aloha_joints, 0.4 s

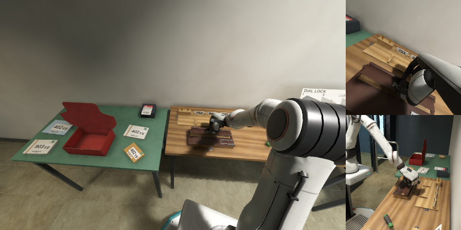R joints -4 23 114 60 20 -72, 649 136 40, -6 18 -98, 96 27 -1, 0, tips 25 54 153, 26 80 158, 9 64 89, -14 61 79, -31 59 72. Torso joints 519. Base. Camera 19 185 741, 67 25 -69, 35 -94 0
[-0.069, 0.405, 1.996, 1.049, 0.348, -1.258, 0.00, 0.025, 0.054, 0.153, 0.026, 0.080, 0.158, 0.009, 0.064, 0.089, -0.014, 0.061, 0.079, -0.031, 0.059, 0.072, 0.519, 0.000, 0.000, 0.000]

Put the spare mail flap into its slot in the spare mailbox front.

[-0.101, 0.401, 2.035, 1.300, 0.254, -1.504, 0.00, 0.028, 0.073, 0.142, 0.031, 0.057, 0.142, 0.009, 0.064, 0.089, -0.015, 0.061, 0.079, -0.030, 0.059, 0.073, 0.519, 0.000, 0.000, 0.000]
